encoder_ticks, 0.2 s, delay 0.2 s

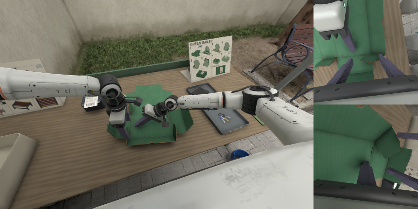R joints 63 36 -95 91 -85 29 -130, 469 9 17, 13 71 -69, 11 68 72, 0. L joints 100 18 -116 98 -82 66 -23, 424 57 89, -2 0 -100, -99 16 2, 90. Torso joints 382. Base. Camera 142 -20 566, 62 -17 -77, -26 -96 0
2762,2459,968,3088,1085,2378,565,0,3182,2251,724,3165,1111,2801,1789,90,382,0,0,2048

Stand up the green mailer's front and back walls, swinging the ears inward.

2758,2453,963,3081,1087,2386,563,0,3145,2204,742,3004,1131,2817,1684,89,381,0,0,2048
